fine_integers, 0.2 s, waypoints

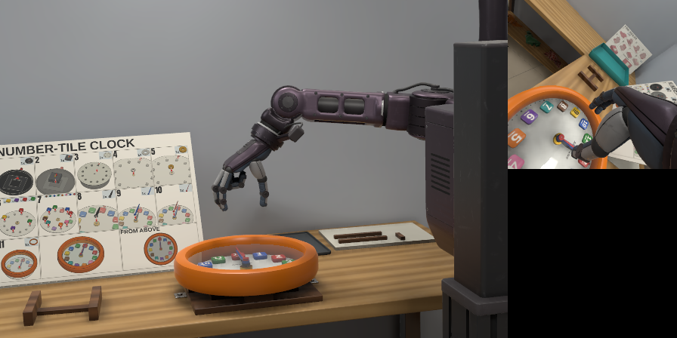R 436 306 947, -1 0 -100, -2 100 0, 62, tips 13 2 105, 20 76 105, 5 77 106, -8 34 56, -18 32 50. Base. Camera -1074 575 1276, 97 -19 -17, -20 -98 -4
43577,30558,94675,274,-31364,32,6150,1263,231,10451,1976,7631,10530,507,7651,10557,-825,3354,5575,-1760,3237,5005,0,0,0

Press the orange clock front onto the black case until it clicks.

43545,30601,95548,207,-31411,-116,6108,1260,234,10407,1959,7576,10536,489,7598,10572,-829,3359,5572,-1783,3270,4964,13,10,-11
